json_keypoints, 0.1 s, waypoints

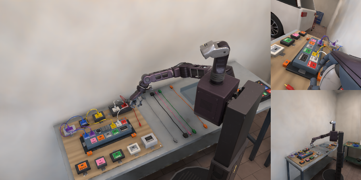R 507 102 135, -30 23 -93, 51 86 5, 9, tips 14 24 91, 15 55 92, 6 37 62, -9 34 56, -18 33 50. Base. Camera -308 954 1311, 52 -55 -65, -75 -65 -6
{"arm": {"points": [542.8, 74.2, 245.8, 499.6, 89.8, 134.0, 514.3, 114.7, 135.6], "thumb": [14.2, 24.2, 90.7], "index": [14.7, 54.5, 91.8], "middle": [5.5, 37.0, 62.0], "ring": [-8.5, 33.8, 55.7], "little": [-18.2, 33.3, 49.5]}, "base": [0.0, 0.0, 0.000]}

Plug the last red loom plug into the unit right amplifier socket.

{"arm": {"points": [547.2, 69.3, 149.4, 484.1, 93.5, 49.1, 499.9, 117.8, 49.2], "thumb": [14.3, 24.1, 90.7], "index": [14.7, 54.6, 91.8], "middle": [4.7, 37.0, 62.4], "little": [-18.0, 33.3, 49.6]}, "base": [0.2, 0.2, 0.000]}
